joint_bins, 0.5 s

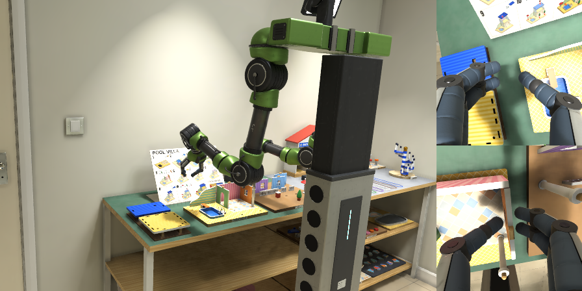R joints -11 12 86 32 -91 104, 536 -90 107, 0 -13 -99, -1 -99 13, 15, tips 0 -17 145, 12 16 146, -12 15 146. L joints 13 3 111 37 -106 59, 548 259 206, 50 6 -87, -29 -93 -24, 24, tips 0 21 145, 12 -20 146, -12 -19 146. Torso joints 744. Base. Camera -938 1119 680, 81 -56 -19, -56 -83 5

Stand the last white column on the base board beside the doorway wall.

131 130 145 130 109 133 53 128 124 128 128 132 128 128 132 128 128 128 128 128 128 128 49 128 128 128 128 128 128 128 128 128 128 128 128 128
